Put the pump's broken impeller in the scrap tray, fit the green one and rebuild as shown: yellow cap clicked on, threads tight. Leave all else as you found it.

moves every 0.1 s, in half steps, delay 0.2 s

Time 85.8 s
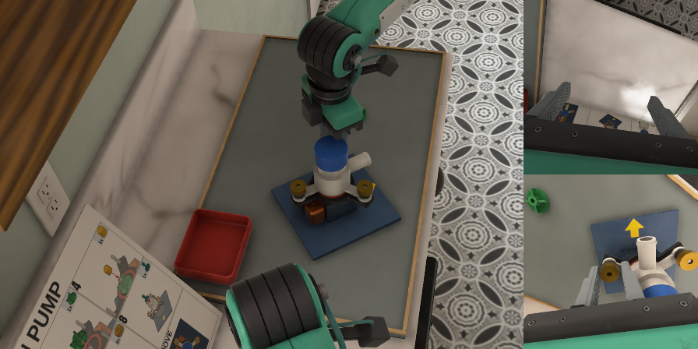C551 R510719440500600500530500405030e578661504 L490696326500600499487499401110e527662243

R502498500500620500500
R504500500500620500500e498498496
R502498498500618500500
R502496498500618500500
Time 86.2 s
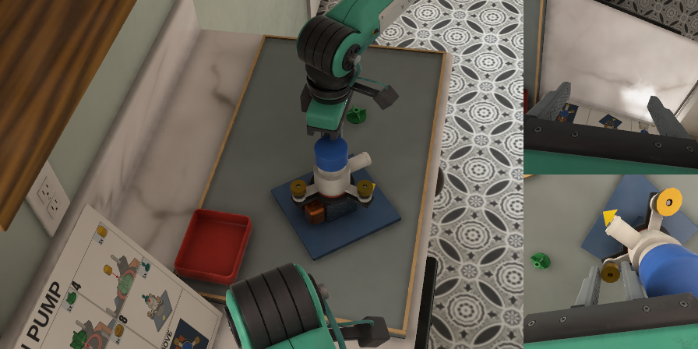C551 R510720440500600500445500416030e578660504 L490696326500600499487499401110e527662243

R502496498500620500500
R504498500500620500500e496500498
R502498500500620500500
R502500500500620500500e498494498
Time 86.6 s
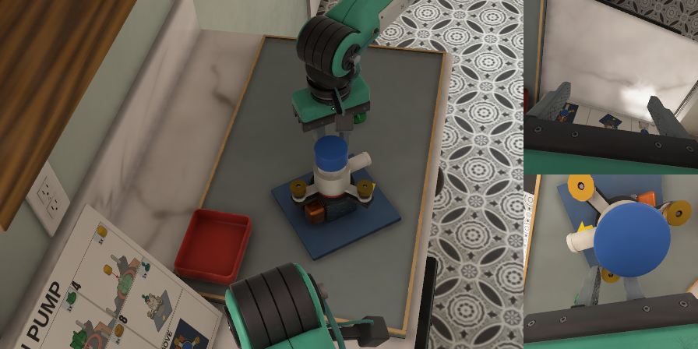C551 R510719440500600500400500490030e578661504 L490696326500600499487499401110e527662243

R502502498500618500500
R500496498502620500500
R502496498502620500500
R504498500500620500500e498496498
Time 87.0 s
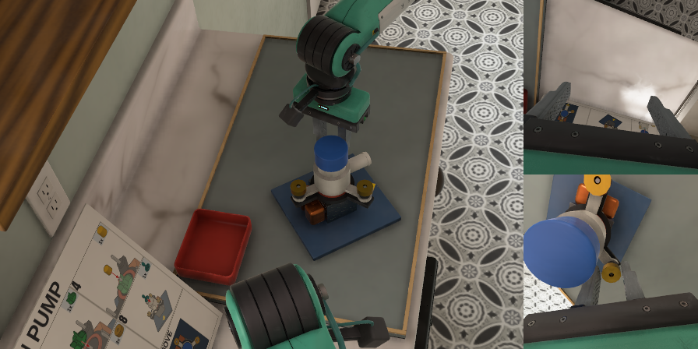C551 R510719440500600500431500572030e578660504 L490696326500600499487499401110e527662243

R502498500500620500500
R502498500500620500500
R502498498502618500500
R502498498502620500500e494494496
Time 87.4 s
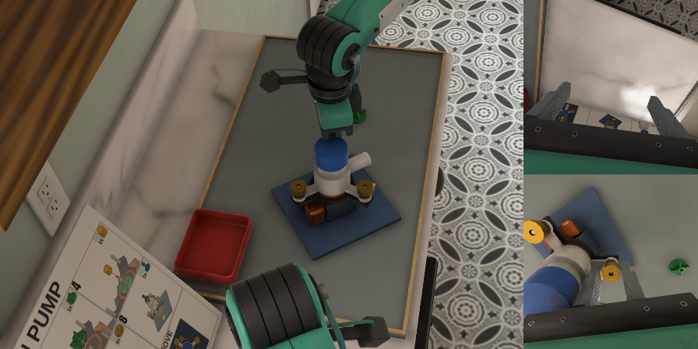C551 R510719440500600500513500599030e578660504 L490696326500600499487499401110e526662243

R502498498500614500500
R502498500500590500500
R502498500500560500470
R502498500500532500500
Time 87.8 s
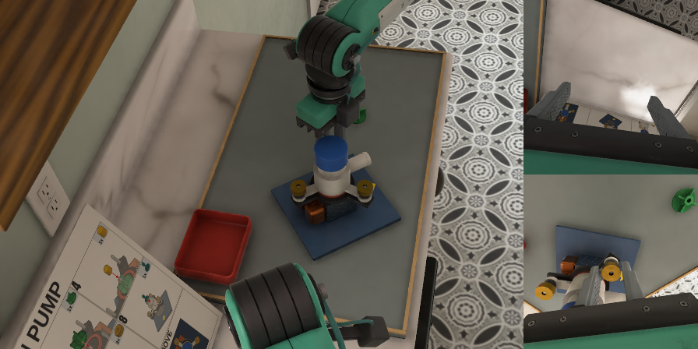C551 R510719440500600500584500555027e578659504 L490696326500600499487499401110e527662243

hold
hold
R502498498500492500500
R502498498500452500500
